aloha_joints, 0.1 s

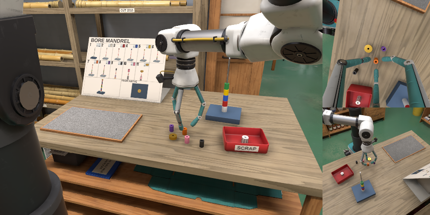R joints 33 40 -61 98 48 -83 69, 500 -230 803, 0 0 -100, 94 -34 0, 41, tips 0 -27 200, 23 13 199, -23 13 199. Torso joints 526. Camera -212 -249 1210, 89 12 -43, 13 -99 -2
[0.568, 0.706, -1.062, 1.707, 0.834, -1.449, 1.202, 0.23, 0.000, -0.027, 0.200, 0.023, 0.013, 0.199, -0.023, 0.013, 0.199, 0.526]

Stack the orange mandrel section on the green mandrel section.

[0.563, 0.701, -1.065, 1.693, 0.828, -1.436, 1.196, 0.19, 0.000, -0.021, 0.200, 0.019, 0.011, 0.199, -0.018, 0.010, 0.199, 0.526]
